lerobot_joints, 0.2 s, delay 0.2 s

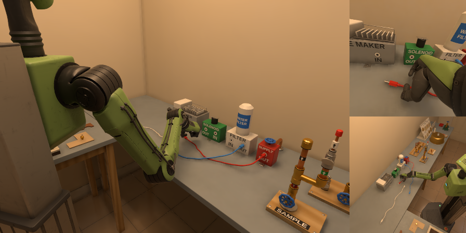R joints 10 23 103 -73 66, 569 -328 36, 36 19 -91, 58 -82 5, 14, tips 17 26 106, 17 68 108, 6 43 74, -10 40 66. Torso joints 662. Base. Camera -377 -497 567, 89 24 -40, 26 -97 0
{"j1.pos": 10.4, "j2.pos": 22.7, "j3.pos": 102.6, "j4.pos": -73.0, "j5.pos": 66.3, "grip.pos": 15, "thumb_x.pos": 17.2, "thumb_y.pos": 26.2, "thumb_z.pos": 106.4, "index_x.pos": 17.1, "index_y.pos": 67.7, "index_z.pos": 108.1, "middle_x.pos": 6.4, "middle_y.pos": 43.3, "middle_z.pos": 74.5, "ring_x.pos": -10.0, "ring_y.pos": 40.4, "ring_z.pos": 66.4, "t1.pos": 661.7, "forward.pos": 0.0, "left.pos": 0.0, "turn_left.pos": 0.0}

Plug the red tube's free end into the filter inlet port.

{"j1.pos": 15.4, "j2.pos": 17.9, "j3.pos": 93.1, "j4.pos": -70.3, "j5.pos": 58.3, "grip.pos": 15, "thumb_x.pos": 17.0, "thumb_y.pos": 25.8, "thumb_z.pos": 106.8, "index_x.pos": 17.0, "index_y.pos": 68.1, "index_z.pos": 107.8, "middle_x.pos": 6.4, "middle_y.pos": 43.3, "middle_z.pos": 74.4, "ring_x.pos": -10.1, "ring_y.pos": 40.4, "ring_z.pos": 66.5, "t1.pos": 661.7, "forward.pos": -0.1, "left.pos": 0.0, "turn_left.pos": 0.0}
